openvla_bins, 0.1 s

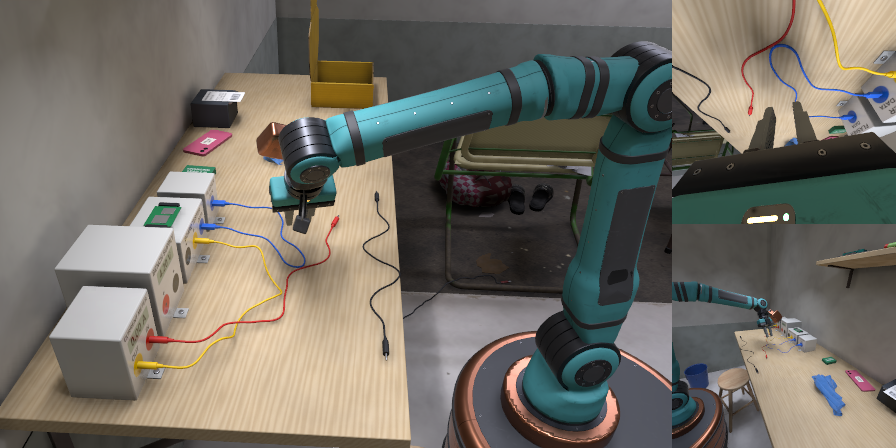R -72 -13 1068, -13 45 88, -97 12 -21, 25. Camera 675, 1 -83 -55

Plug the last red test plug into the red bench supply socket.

138 121 142 127 143 137 58
